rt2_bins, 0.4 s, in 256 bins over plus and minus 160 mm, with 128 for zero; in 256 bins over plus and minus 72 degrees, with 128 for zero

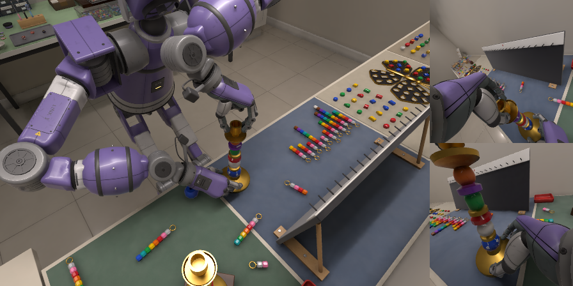R 464 -21 23, -12 70 -71, 98 18 1, 41, tips 15 8 125, 16 85 126, 6 43 73, -10 41 65. L 463 -2 228, 0 0 -100, -49 -87 0, 26, tips 16 -25 124, 24 -66 125, 6 -66 125, -10 -42 56. Base. Camera 797 -315 666, -54 40 -74, 62 78 -3

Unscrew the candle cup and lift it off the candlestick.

0 128 128 128 128 128 128 149 128 128 128 128 128 128 128 128 128 128 128 128 128 127 128 128 128 47 168 128 129 128 128 126 128 128 126 128 128 129 132 128 128 128
